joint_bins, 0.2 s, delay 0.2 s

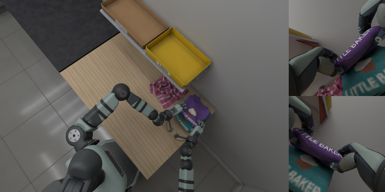R joints 57 47 111 102 -6 36 -97, 650 -125 936, 63 34 -70, 74 1 67, 18, tips 12 24 104, 17 55 104, 3 55 105, -10 56 102. L joints 104 13 54 95 16 64 -30, 645 -10 935, 67 -20 -71, -73 -3 -68, 21, tips 12 -22 105, 18 -56 105, 3 -56 105, -11 -56 102. Torso joints 677. Base. Camera 239 -21 1963, 24 22 -95, 78 -62 6

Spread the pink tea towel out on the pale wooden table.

124 139 126 149 121 138 126 127 127 123 129 128 134 128 128 133 127 128 134 128 124 135 141 147 143 144 130 134 128 134 128 128 122 128 128 122 128 128 122 128 128 128 128 128
